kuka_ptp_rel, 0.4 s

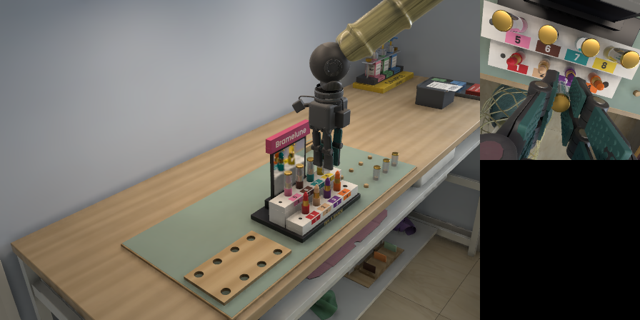R joints 153 24 26 118 -40 -54 43, 627 -160 1026, 0 -1 -100, 0 -100 1, 15. Torso joints 555. Base. Camera 82 685 1519, 63 -64 -44, -73 -68 -5

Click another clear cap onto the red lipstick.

PTP_REL {A1 -2.67, A2 -5.23, A3 3.72, A4 -1.50, A5 2.16, A6 1.90, A7 3.47}
GRIP(0.0)
SET_torso({t1 -0.9})
